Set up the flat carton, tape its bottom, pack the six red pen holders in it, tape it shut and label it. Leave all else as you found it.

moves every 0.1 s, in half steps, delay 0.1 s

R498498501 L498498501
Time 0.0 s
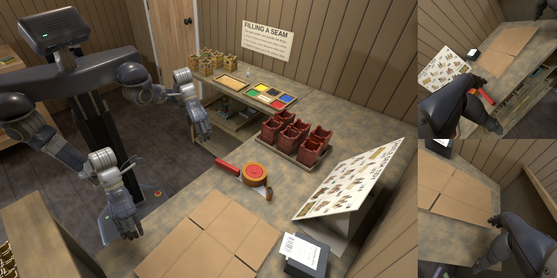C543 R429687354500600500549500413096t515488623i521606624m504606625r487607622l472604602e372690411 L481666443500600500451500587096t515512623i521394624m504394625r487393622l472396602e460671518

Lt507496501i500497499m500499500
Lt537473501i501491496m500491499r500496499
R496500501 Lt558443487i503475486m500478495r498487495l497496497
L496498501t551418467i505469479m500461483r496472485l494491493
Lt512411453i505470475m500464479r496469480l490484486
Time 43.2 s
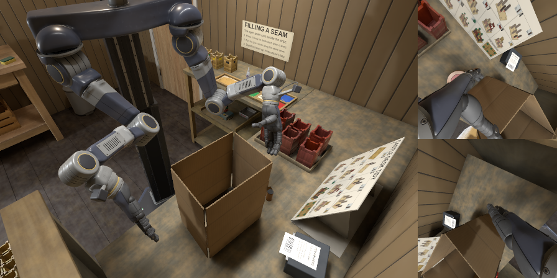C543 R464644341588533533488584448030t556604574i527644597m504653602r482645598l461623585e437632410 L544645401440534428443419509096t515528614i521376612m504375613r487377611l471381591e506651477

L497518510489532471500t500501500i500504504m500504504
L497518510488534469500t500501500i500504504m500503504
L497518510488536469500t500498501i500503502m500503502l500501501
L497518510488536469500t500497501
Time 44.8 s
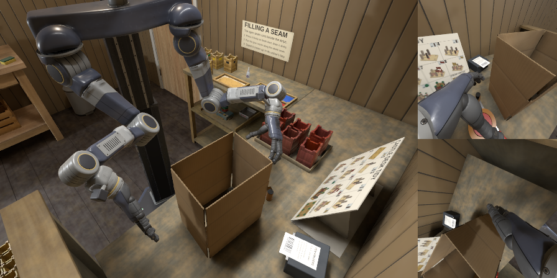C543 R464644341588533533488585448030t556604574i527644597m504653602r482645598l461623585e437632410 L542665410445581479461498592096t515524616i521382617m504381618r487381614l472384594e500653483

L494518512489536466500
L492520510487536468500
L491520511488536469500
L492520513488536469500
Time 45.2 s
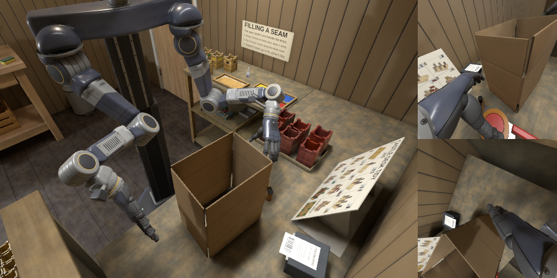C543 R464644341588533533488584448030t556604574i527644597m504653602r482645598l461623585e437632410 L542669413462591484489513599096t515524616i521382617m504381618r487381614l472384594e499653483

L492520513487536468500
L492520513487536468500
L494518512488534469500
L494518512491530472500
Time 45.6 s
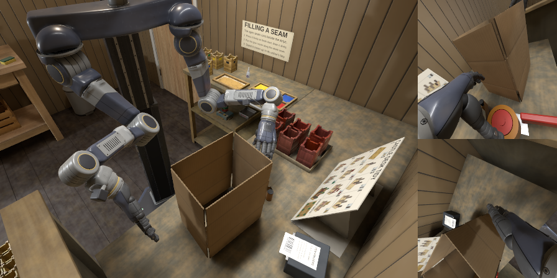C543 R464644341588533533488584448030t556604574i527644597m504653602r482645598l461623585e437632410 L541674415480597483520521596096t515524616i521382617m504381618r487381614l472384594e496654484

L494514509492524479500
L495508506494518485500
L496504505
L497500502500502497500
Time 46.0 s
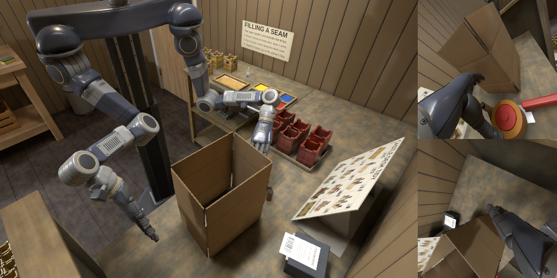C543 R464644341588533533488585448030t556604574i527644597m504653602r482645598l461623585e437632410 L541677417492598480538522590096t515524616i521382617m504381618r487381614l472384594e495654484

hold
hold
L498516501
L500536503
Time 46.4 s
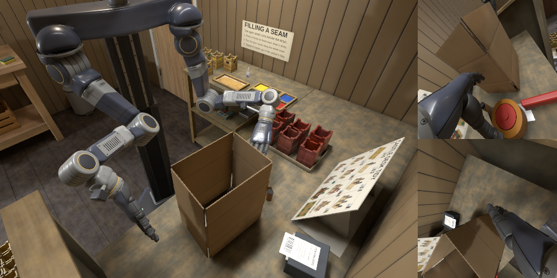C543 R464644341588533533488585448030t556604574i527644597m504653602r482645598l461623585e437632410 L541678417492598481538521590096t515524616i521382617m504381618r487381614l472384594e495654484

L502558503
L502570503
L502572503
L500566503e497500507
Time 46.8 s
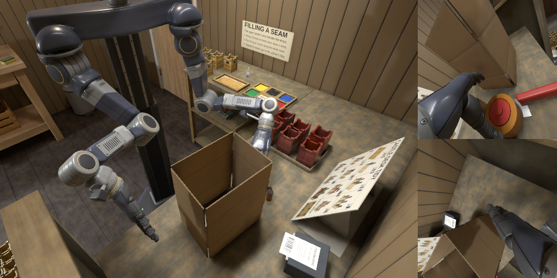C543 R464644341588533533488584448030t556604574i527644597m504653602r482645598l461623585e437632410 L542691417492598481538521590096t515524616i521382617m504381618r487381614l472384594e492655484

L500554503499498498500
L500542503
L498534501
L497528500500500500500
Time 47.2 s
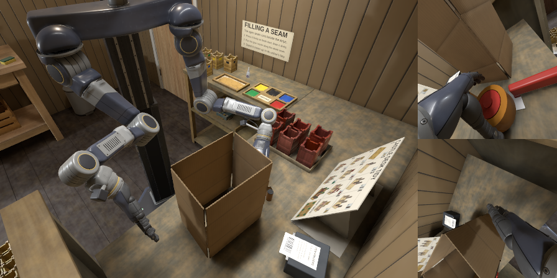C543 R464644341588533533488584448030t556604574i527644597m504653602r482645598l461623585e437632410 L542703417492598480538521590096t515524616i521382617m504381618r487381614l472384594e492655485

L498520501
L498514501
hold
hold
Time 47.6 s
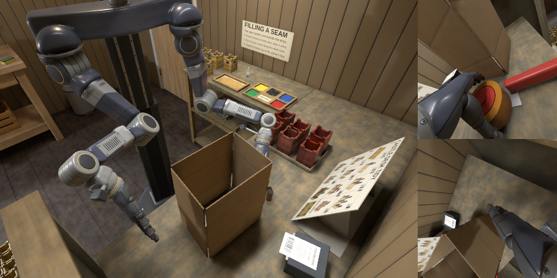C543 R464644341588533533488584448030t556604574i527644597m504653602r482645598l461623585e437632410 L542707417492598480538521590096t515524616i521382617m504381618r487381614l472384594e493655484

hold
Lt500495503i500505503m500505503r500506504l500505504
hold
Lm500505503r500506504l500505504
Li500504503m500504503r500506503l500505503
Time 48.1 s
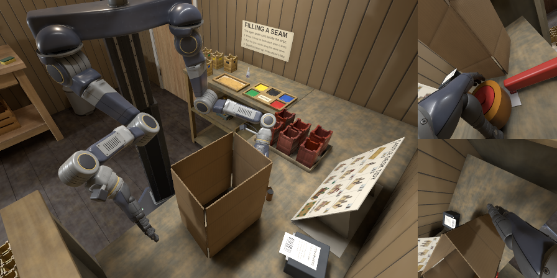C543 R464644341588533533488585448030t556604574i527644597m504653602r482645598l461623585e437632410 L542707417492598480538521590096t515520618i521386619m504385620r487386618l472389597e492655484

Lm500504503r500506503l500505503
Lt500499501i500504503m500504503r500506503l500505503
Lt500498501i500506503m500505503r500505502l500504503
Lt500496503i500507503m500505502r500505501
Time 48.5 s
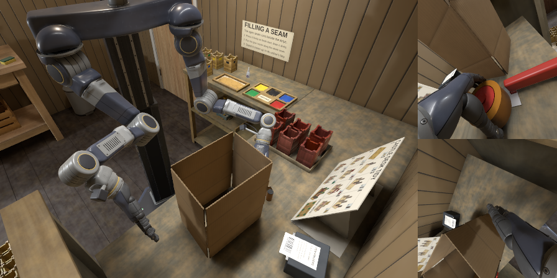C543 R464644341588533533488585448030t556604574i527644597m504653602r482645598l461623585e437632410 L542707417492598480538521590096t515518620i521390622m504390624r487393621l472395601e492655484

L498500501t500495503i500503501m500506501r500505500
Lt500495502m500505500r500505500l500501501
Lt500491503i500504502m500501501r500501500l500503502
Lt500479505i500511504m500504501r500503501
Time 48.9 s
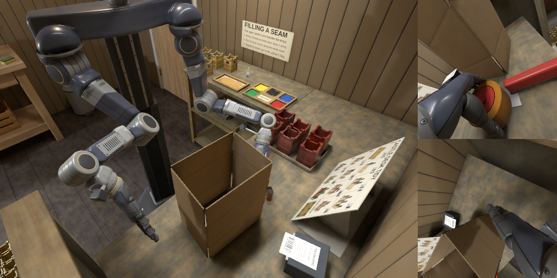C543 R464644341588533533488584448030t556604574i527644597m504653602r482645598l461623585e437632410 L542707417492598480538521590096t515517621i521391623m504394625r487396621l472397603e493655484

Lt500469505i499518505m501509501r501505501
Lt500466504i499521505m501511501r501506501
Li499521505m501511501r501507501
Lt499470504i499521505
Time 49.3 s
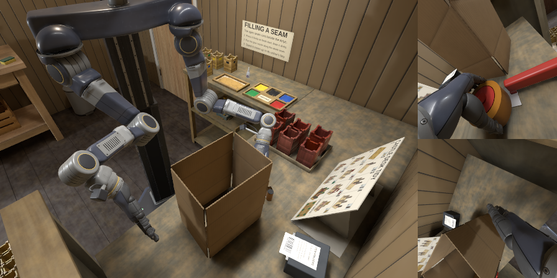C543 R464644341588533533488584448030t556604574i527644597m504653602r482645598l461623585e437632410 L542707417492598480538522590096t516511623i522392623m504394625r487396621l472400604e493655484

Lm501512501
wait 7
L498498501
L498496501t498471503r501508502
L498488501
L498478501
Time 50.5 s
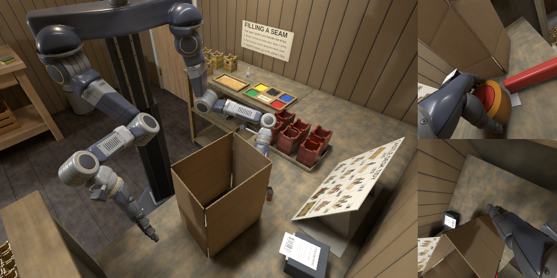C543 R464644341588533533488585448030t556604574i527644597m504653602r482645598l461623585e437632410 L542707417492598480538521590096t516511623i522392623m504394625r487396621l472400604e493655484

L498462501
L498448501
L497430502
L497414502
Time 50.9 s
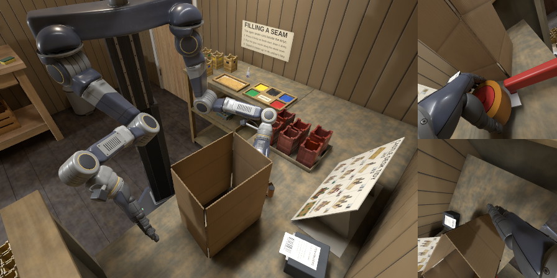C543 R464644341588533533488584448030t556604574i527644597m504653602r482645598l461623585e437632410 L542696417492598480538521590096t516511623i522392623m504393625r487396621l472400604e492655484

L498404501t497473503i498522505
L498402501
L498416501
L498436501
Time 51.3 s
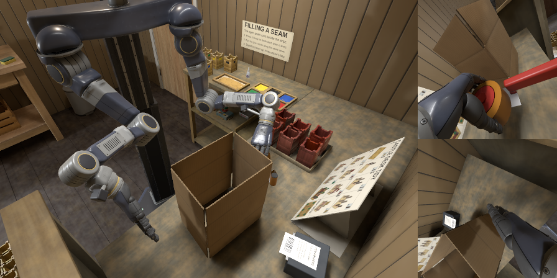C543 R464644341588533533488585448030t556604574i527644597m504653602r482645598l461623585e437632410 L542677418492598481538521590096t515511623i521392623m504393625r487396621l472400604e495654485

L496460501
hold
hold
hold
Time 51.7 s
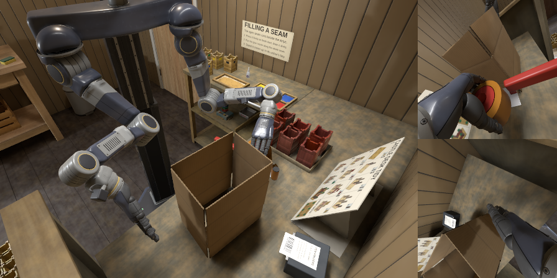C543 R464644341588533533488585448030t556604574i527644597m504653602r482645598l461623585e437632410 L542672418492598480538521590096t515511623i521392623m504393625r487396621l472400604e497654484

hold
R490492500495502496500 L495496511500496500500
R482484495488506494500 L492494520500490500500
R475474493480510492500 L487494534500486500500
R469466490474514491500 L483494546500482500500
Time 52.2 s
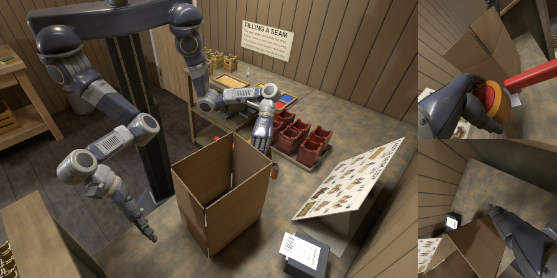C543 R462642340590532529489582443030t556604574i527644597m504653602r482645598l461623585e437633411 L541672420493598480533521592096t515511623i521392623m504393625r487396621l472400604e492655485

R463462489470516489500 L482494551500478500500t497474503i498523505r501509502
R459460487468518489500 L482496554500474500500
R461460486468518489500 L482496554500474500500
R461460486469518487500 L481496553500476500500
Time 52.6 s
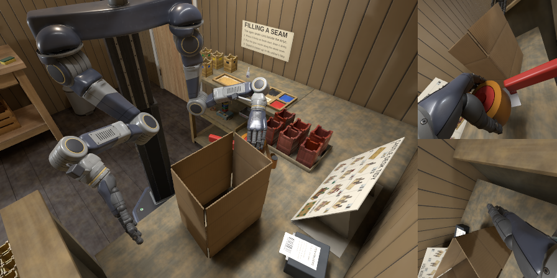C543 R454633336595530510486567427030t556604574i527644597m504653602r482645598l461623585e435636416 L538672432497598479516521596096t515511623i521392623m504393625r487396622l472400604e478656482

R464462486469516487500 L482496551500478500500
R468466489472516488500e498506521 L484496548501480502500
R474474491479512490500 L486494536501484502500
R482482495485508496500 L490496524500488500500
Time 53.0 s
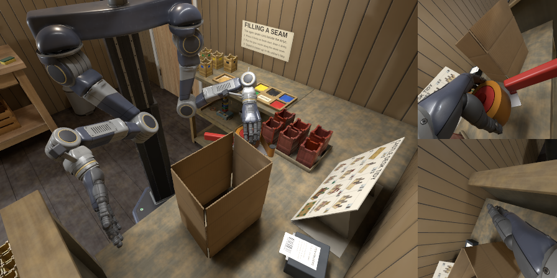C543 R447625332597521492482551416030t556604574i527644597m504653602r482645598l461623585e434638421 L535672442500598479500521598096t515511623i521392623m504393625r487396622l472400604e468656478

R489490498 L495496513
R496498501499502498500
R498500501 Lt497475503m502513501
hold
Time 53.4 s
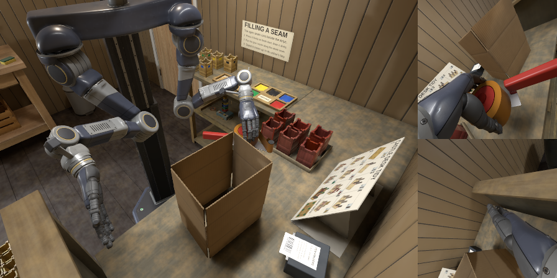C543 R446624332597519489481548414030t556604574i527644597m504653602r482645598l461623585e434638421 L534672444501598479496521598096t515511623i521392623m504393625r487396622l472400604e467655477

B499499500
B494495496
B484487489
B472478481
